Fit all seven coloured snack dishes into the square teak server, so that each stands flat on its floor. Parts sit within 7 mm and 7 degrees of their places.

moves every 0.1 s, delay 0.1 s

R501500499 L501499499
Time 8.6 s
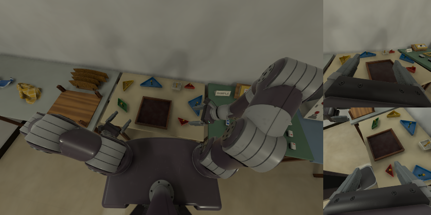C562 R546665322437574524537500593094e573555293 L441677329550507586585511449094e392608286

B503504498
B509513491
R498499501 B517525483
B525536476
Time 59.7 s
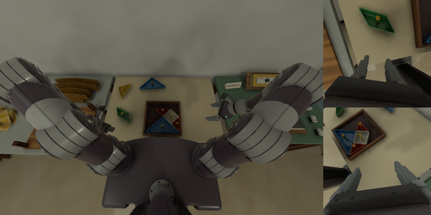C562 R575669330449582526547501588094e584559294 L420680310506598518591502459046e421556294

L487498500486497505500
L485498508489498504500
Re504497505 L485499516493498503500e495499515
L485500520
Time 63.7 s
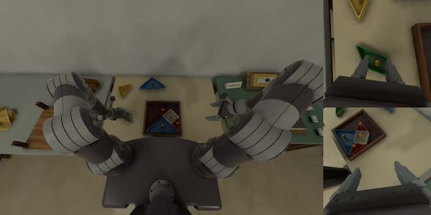C562 R575669330449582526547501588094e585558294 L431697345513588545596500472046e430578306

L500502499
hold
hold
L500499499500500500460
L500499499500500500460
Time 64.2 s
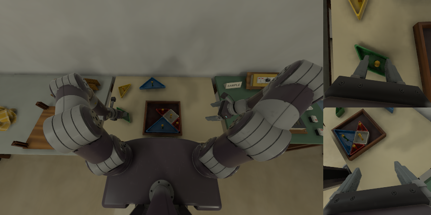C562 R575669330449582526547501588094e585558294 L431698346513588546596500472046e430580307

L500499499500500500461
hold
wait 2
L500492500
L501482501
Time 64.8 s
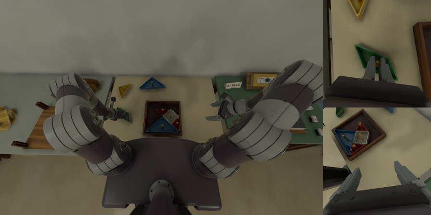C562 R575669330449582526547501588094e585558294 L431698346513588545596500472015e430580307

L505472507
L510465514
L518463522
L525466527
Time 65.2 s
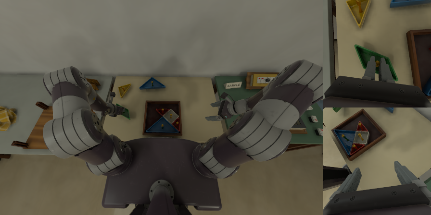C562 R575669330449582526547501588094e585558294 L434687349513588545596501472015e434570305

L529476527
L531487525501499499500
L533494522501497499500
L534498519500497500500
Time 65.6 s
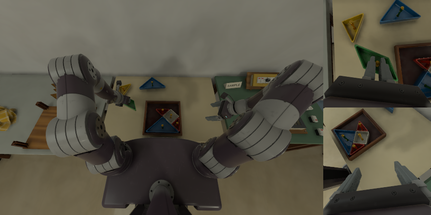C562 R575669330449582526547501588094e584558294 L448676362513588546596500473015e447563308

L534499516500497500500
L535499513501495500500
L535499510501494500500
L534499506500494500500
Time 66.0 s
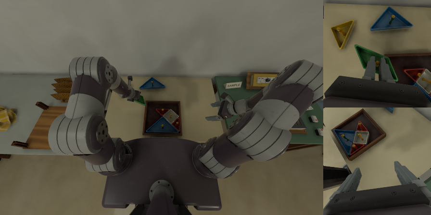C562 R575669330449582526547501588094e584558294 L463676369509588546598501480015e458566306

L534499503500494499500
L533499500501493499500
L531499497501491500500e515516483
Re500500501 L529499495500490500500e517508493
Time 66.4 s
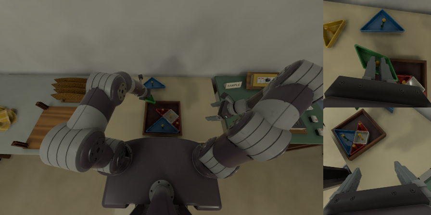C562 R575669330449582526547501588094e584558294 L479676370504588547600500491015e465574298

L527499494500490500500e516505496
L525501491500489500500
L522504488501488500500e515506497
Re501500502 L519510486501488499500e516508499
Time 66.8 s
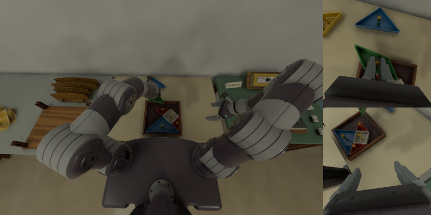C562 R575668330449582526547501588094e584557294 L489675368497588547600501505015e471576296

Re501500502 L513516490500491499500e513512503
L506521493500495499500e510514506
L502518496
L500511498
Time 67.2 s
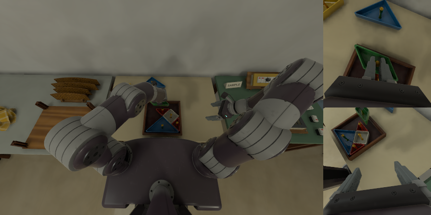C562 R575668330449582526547501588094e584557294 L496684363491588547598500519015e477582297

L499506498500500500500
L498503498e503501504
L499501499
hold
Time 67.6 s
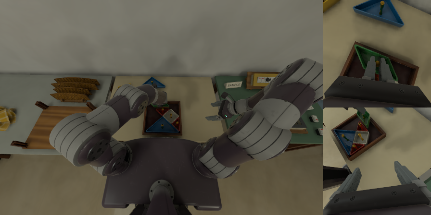C562 R575668330449582526547501588094e585558295 L496687363491588547598500519015e478584299

hold
hold
hold
hold
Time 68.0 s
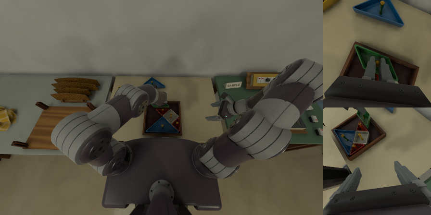C562 R575669330449582526547501588094e585558295 L496687363491588547598500519015e478584299

L500500499
L501500499500499499500
L502501499
L501503499e504502503
L499504499e503502504
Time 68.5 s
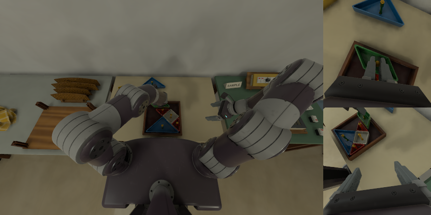C562 R575669330449582526547501588094e585558295 L497688364491588547598499520015e479584300

L498505498e502504502
L499504499e502504501
L499504499e502503503
L499504499
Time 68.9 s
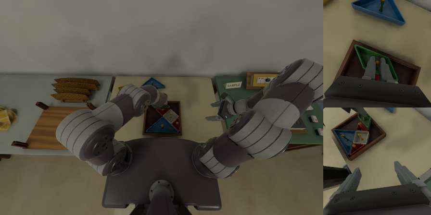C562 R575669330449582526547501588094e585558295 L497691363491588547598499520015e479586301

L499505499
L499505499
L499504499
L499504499
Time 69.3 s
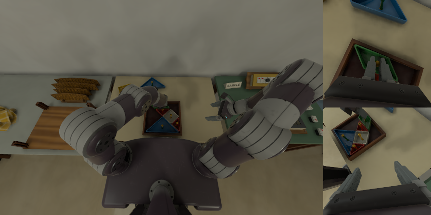C562 R575669330449582526547501588094e585558295 L497694364491588547598499520015e480588301

L499504498
Re500500499 L499504499e503501504
L499503499500500500531e504501504
Le502501502
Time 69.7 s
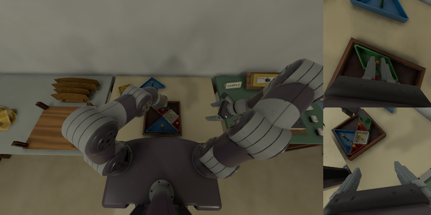C562 R575669330449582526547501588094e585558295 L497696363491588547598499520015e480589302

hold
L499499499
hold
hold
L499491500
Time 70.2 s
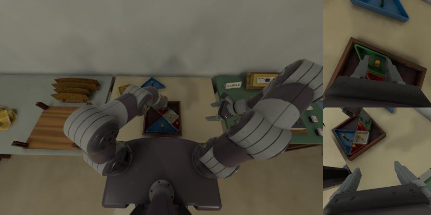C562 R575669330449582526547501588094e585558295 L497696363491588546598499520046e481589303

L499482500
L498474503500499500500
L497471510501497500500
L494477523502494500500
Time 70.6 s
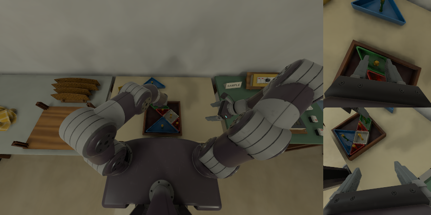C562 R575669330449582526547501588094e585558295 L496688365491588547598499521046e480581302

L490486534502492501500
L489493541503491501500
L488497544503490501500
L487498545503490501500
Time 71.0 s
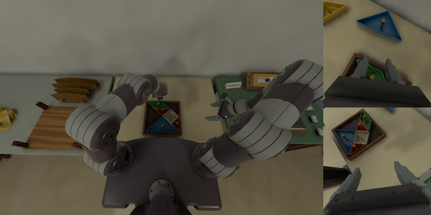C562 R575669330449582526547501588094e585558295 L493683380484586548594499533046e480583312

L487498545504490501500
L488499544504490501500
L488500544504490502500
L489505541504490502500
